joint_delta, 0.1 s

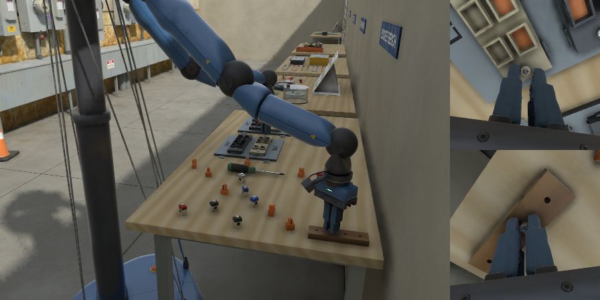R joints 53 43 31 0 -74 -69, 423 -669 36, 0 0 -100, -28 96 0, 9. L joints -15 30 58 0 -88 31, 591 74 57, -1 0 -100, -27 96 0, 14. Torso joints 818. Base. Camera -138 -1402 564, 32 88 -34, 94 -34 0

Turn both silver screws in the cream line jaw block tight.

R499481556500463501491 L500500499500501550500 B500500500
